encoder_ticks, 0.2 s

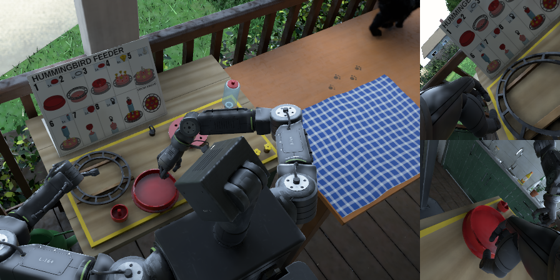R joints 70 40 -93 92 107 -54 -64, 459 -83 48, 0 0 -100, -23 97 0, 9, tips 14 24 91, 15 55 92, 5 37 63, -8 33 56, -18 33 50. L joints 79 51 -102 101 42 -53 70, 570 214 76, 0 0 -100, -100 0 0, 9, tips 15 -24 91, 14 -55 91, 6 -37 62, -8 -33 56, -18 -33 50. Torso joints 759. Base. Camera -196 277 1281, 47 -36 -81, -51 -85 8
2842,2506,990,3099,3269,1436,1322,9,14,24,91,15,55,92,5,37,63,-8,33,56,-18,33,50,2945,2623,892,3195,2526,1443,2848,9,15,-24,91,14,-55,91,6,-37,62,-8,-33,56,-18,-33,50,759,0,0,2048

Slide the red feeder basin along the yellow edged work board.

2826,2501,990,3084,3267,1443,1298,9,14,24,91,15,55,92,5,37,63,-8,34,56,-17,33,51,2945,2623,892,3195,2526,1443,2847,9,15,-24,91,14,-55,92,5,-36,62,-8,-33,55,-18,-33,50,759,0,0,2048
